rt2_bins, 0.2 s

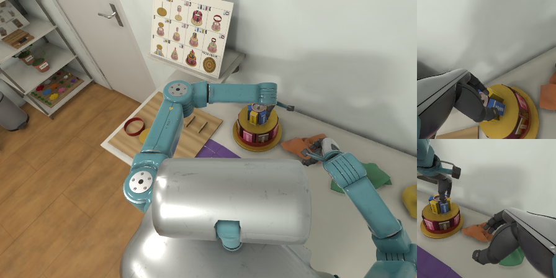R 464 -48 264, 3 43 -90, 99 -10 -2, 54, tips 15 13 124, 21 81 125, 4 82 125. L 612 168 222, -1 2 -100, -95 -32 0, 22, tips 15 -21 124, 15 -73 126, 6 -43 74. Base. Camera -7 -57 990, 41 39 -83, 55 -83 -12

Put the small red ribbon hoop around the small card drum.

0 125 146 122 127 130 108 112 128 128 128 128 128 128 128 128 128 93 119 137 98 119 101 197 128 128 128 128 128 128 128 128 128 128 128 128
